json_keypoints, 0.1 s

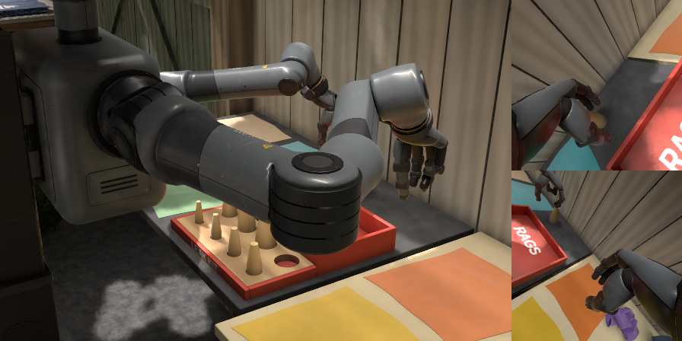R 518 -259 236, 0 0 -100, 94 35 0, 34, tips 17 21 124, 26 72 125, 6 72 125, -13 40 67. L 667 134 146, -1 2 -100, -94 35 1, 55, tips 17 -11 124, 27 -82 124, 6 -82 125, -13 -40 67. Base. Camera -249 -1027 722, 47 79 -40, 86 -51 0
{"right": {"points": [517.6, -259.1, 355.9, 492.2, -268.3, 235.9, 543.3, -249.5, 236.0], "thumb": [17.1, 21.1, 123.6], "index": [25.8, 72.1, 124.7], "middle": [5.6, 72.0, 124.8], "ring": [-13.1, 40.2, 66.6]}, "left": {"points": [668.2, 131.5, 266.0, 632.3, 146.6, 146.6, 702.2, 120.8, 145.5], "thumb": [17.0, -11.1, 123.7], "index": [26.8, -81.9, 124.5], "middle": [5.6, -82.4, 124.6], "ring": [-13.1, -40.3, 66.6]}, "base": [0.0, 0.0, 0.000]}

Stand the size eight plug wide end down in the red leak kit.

{"right": {"points": [517.6, -259.3, 356.0, 492.2, -268.5, 236.0, 543.3, -249.7, 236.1], "thumb": [16.3, 20.5, 123.5], "index": [25.9, 72.1, 124.6], "ring": [-13.3, 40.2, 66.7]}, "left": {"points": [707.8, 148.7, 263.2, 671.7, 160.2, 143.4, 743.6, 141.5, 143.0], "thumb": [17.1, -11.2, 123.7], "index": [26.9, -82.1, 124.5], "middle": [5.6, -81.8, 124.8], "ring": [-13.2, -40.3, 66.7]}}
